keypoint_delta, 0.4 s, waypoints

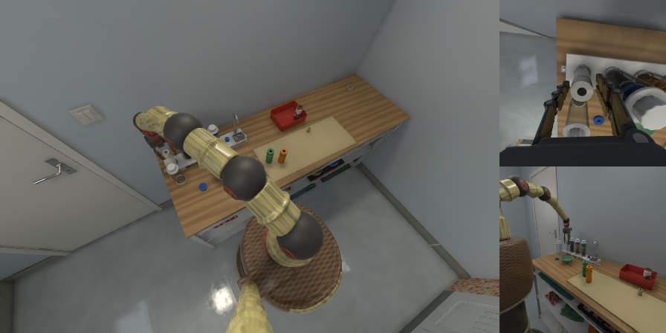R -470 910 568, 0 100 1, 79 0 61, 58. Base. Camera 1054, 1 88 47, 100 -1 0

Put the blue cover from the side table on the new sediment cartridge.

R501434493493500493508499507 B500500500
